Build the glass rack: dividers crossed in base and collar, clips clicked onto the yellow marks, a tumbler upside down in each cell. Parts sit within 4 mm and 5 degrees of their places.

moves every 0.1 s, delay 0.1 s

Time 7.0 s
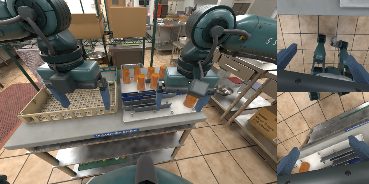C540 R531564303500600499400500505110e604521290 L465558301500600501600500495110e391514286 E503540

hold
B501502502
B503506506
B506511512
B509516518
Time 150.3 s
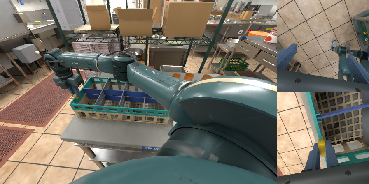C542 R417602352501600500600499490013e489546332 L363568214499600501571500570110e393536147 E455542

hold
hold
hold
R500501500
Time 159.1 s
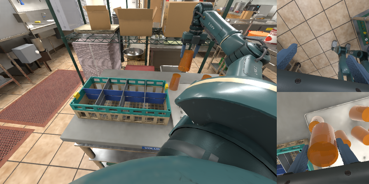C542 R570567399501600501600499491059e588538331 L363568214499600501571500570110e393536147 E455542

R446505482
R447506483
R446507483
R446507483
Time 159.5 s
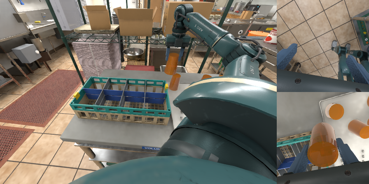C542 R547569391501600500600499491059e587539333 L363568214499600501571500570110e393536147 E455542

R446506483
R447505483e480502514
R447506483e477501515
R447507483e474502515
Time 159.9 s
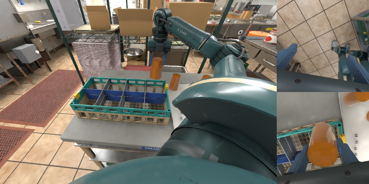C542 R524572384501600500600499491059e579541338 L363568214499600501571500570110e393536147 E455542

R447508483e472504515
R453508485
R462510487
R475513491499500500500
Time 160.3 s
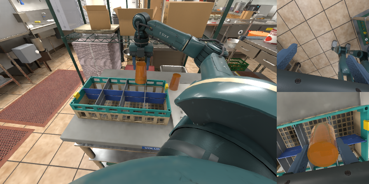C542 R502575377501600500600499491059e567542344 L363568214500600501571500570110e393536147 E455542

R486513496
R494507499
hold
hold
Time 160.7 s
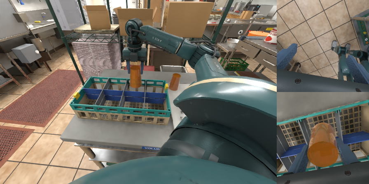C542 R497580375501600499600499491059e562544346 L363568214499600501571500570110e393536147 E455542

R501500500
hold
hold
R500507500501500500500
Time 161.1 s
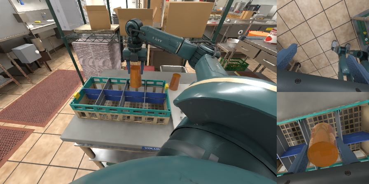C542 R497580375501600499600499491059e562544346 L363568214499600501571500570110e393536147 E455542

R500517500
R500529500501500501500
R500538500501500501500
R500543500501500501500
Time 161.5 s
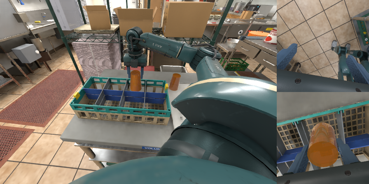C542 R497589375500600500600500491059e564546345 L363568214499600501571500570110e393536147 E455542

R499543500
R500536500
R500526500
R500517500
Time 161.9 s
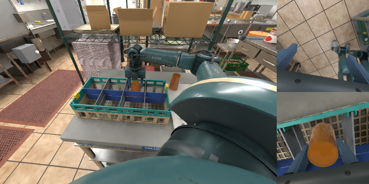C542 R497606375500600501600500491059e565550344 L363568214499600501571500570110e393536147 E455542

R500511500
R500505500
R500502500500500500512
hold
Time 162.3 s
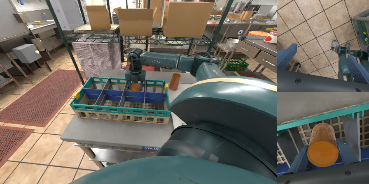C542 R497610375500600501600500491060e565552344 L363568214499600501571500570110e393536147 E455542

hold
hold
hold
hold
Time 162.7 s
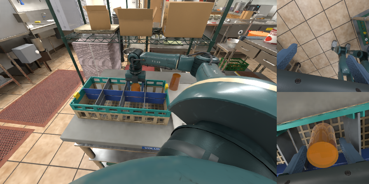C542 R497610375500600501600500491071e565552344 L363568214499600501571500570110e393536147 E455542

R500492500
R500483500
R500472499
R502465500500500500507
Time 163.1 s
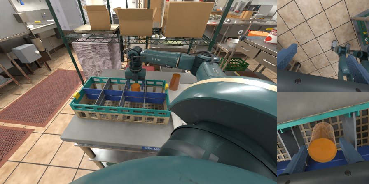C542 R497606375500600501600500491071e566551344 L363568214499600501571500570110e393536147 E455542

R509464502
R518470503
R530480506501500500500
R540490508
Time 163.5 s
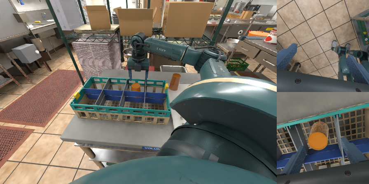C542 R502591376499600501600501491078e568547343 L363568214499600501571500570110e393536147 E455542

R548498510501500499500
R552501511
R553502511501500500500
R554502511
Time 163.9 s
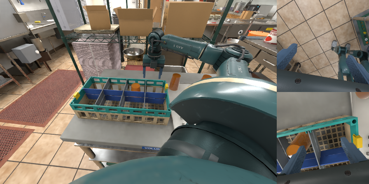C542 R523590380500600503600500491078e582543336 L363568214499600501571500570110e393536147 E455542

R555503511502500500500
R554503512
R555502512501500499500
R553502511501500499500e516495482
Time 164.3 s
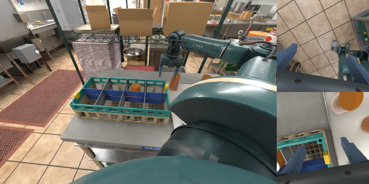C542 R547591385500600505600501491078e594537326 L363568214499600501571500570110e393536147 E455542

R555503511502500499500
R554502511
R554502511501500500500
R554503511
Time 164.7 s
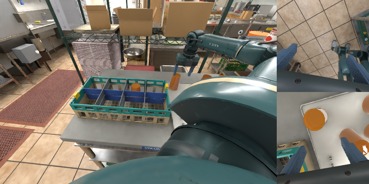C542 R571592390500600507600501491078e600535318 L363567214499600501571500570110e393536147 E455542

R554502511502500499500
R553502511
R554502511
R553503511501500500500
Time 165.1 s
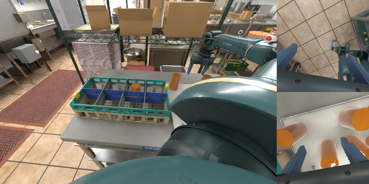C542 R595593395500600508600500491078e602533316 L363568214499600501571500570110e393536147 E455542

R549503510502500500500
R541502508
R531501506501500499500
R520501504
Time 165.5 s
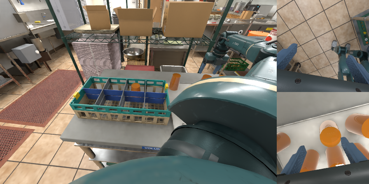C542 R614594399500599510600501491078e599535320 L363567214499600501571500570110e393536147 E455542

R510501502
hold
hold
R499506501
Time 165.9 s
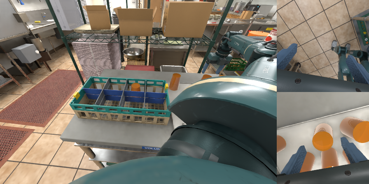C542 R618594400500599511600500492078e597536322 L363568214499600501571500570110e393536147 E455542

R499513501500501499500
R499518501
R499519500
R499520500
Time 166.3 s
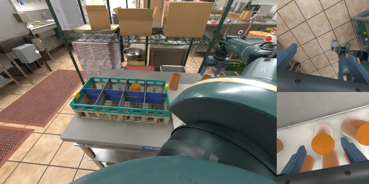C542 R618600400501599510600500491078e597537323 L363568214499600501571500570110e393536147 E455542

R500520500
R500517500
R500514500
R500508500
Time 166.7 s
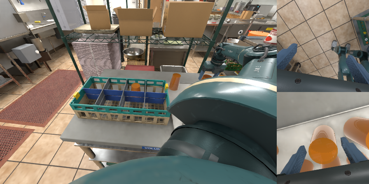C542 R618608400501599510600500491078e596538324 L363567214499600501571500570110e393536147 E455542

hold
hold
R500500500500500500495
hold
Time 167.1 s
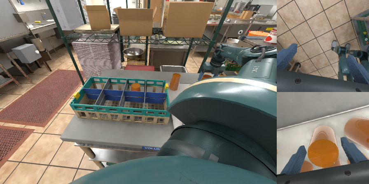C542 R618610400501599511600500491078e595539325 L363568214499600501571500570110e393536147 E455542

R500500500500500500495
hold
R500500500500500500495
hold
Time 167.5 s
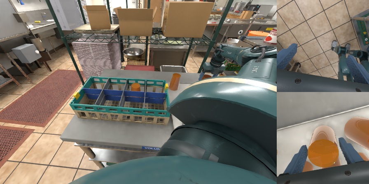C542 R618610400501599511600500491065e595539325 L363568214499600501571500570110e393536147 E455542

R500500500500500500495
hold
R500500500500500500495
hold
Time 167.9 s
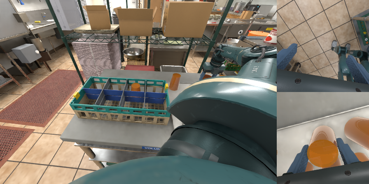C542 R618610400501599511600500491060e595539325 L363568214499600501571500570110e393536147 E455542

R500500500500500500495
R500500500500500500504
hold
hold
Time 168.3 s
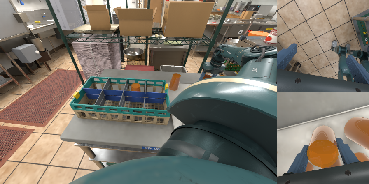C542 R618610400501599511600500491059e595539325 L363568214499600501571500570110e393536147 E455542

R500492500
R500483499
R497472498e508496491
R492463498e509496489
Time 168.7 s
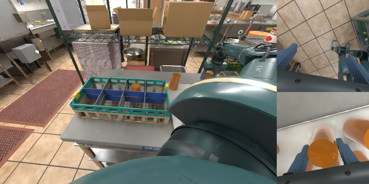C542 R618605400502599510600499491059e596538324 L363567214499600501571500570110e393536147 E455542

R484456496
R476455492
R467460489
R459466488
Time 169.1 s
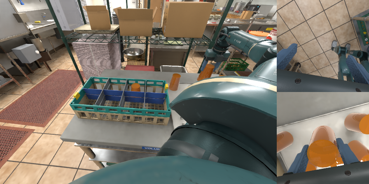C542 R609586398502599511600499491059e600535318 L363568214499600501571500570110e393536147 E455542

R453474486
R450480485
R450483485
R449484485e499503502
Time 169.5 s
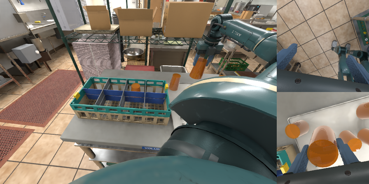C542 R589575391502599511600499491059e603532313 L363568214499600501571500570110e393536147 E455542

R448485485e496507508
R448484486499499501500e493504511
R448484485e490502515
R447485484e487506519
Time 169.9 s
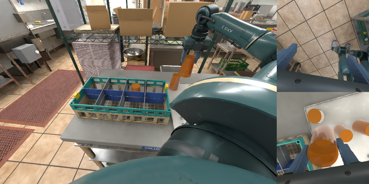C542 R567568385502599511600499491059e602533315 L363568214499600501571500570110e393535147 E455542

R449484485
R449485485
R450492485499500500500
R452500486
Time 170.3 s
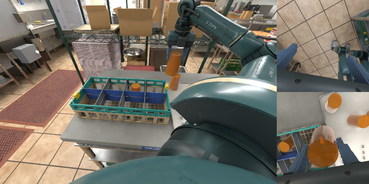C542 R545561378502599511600499491059e595536324 L363568214499600501571500570110e393536147 E455542

R460511489
R470523492
R480533494
R488537497
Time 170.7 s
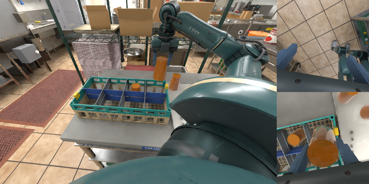C542 R529568373502599510600499491059e588539331 L363568214499600501571500570110e393536147 E455542

R495530499
R499520500
R500510500
hold
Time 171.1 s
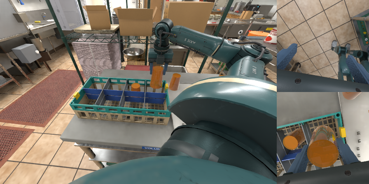C542 R527580373502599510600499491059e589539330 L363568214499600501571500570110e393536147 E455542

hold
hold
R501507500
R501516499
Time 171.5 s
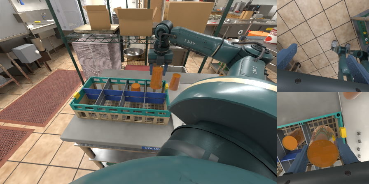C542 R527580373502599510600499491059e589539330 L363568214499600501571500570110e393536147 E455542

R501528499501500500500
R501537500
R500543500
R500543500
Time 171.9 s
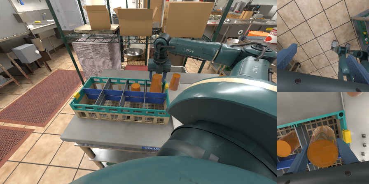C542 R527594372502599511600499491059e591539329 L363568214499600501571500570110e393536147 E455542

R500535499
R500526500
R500517500
R500511500
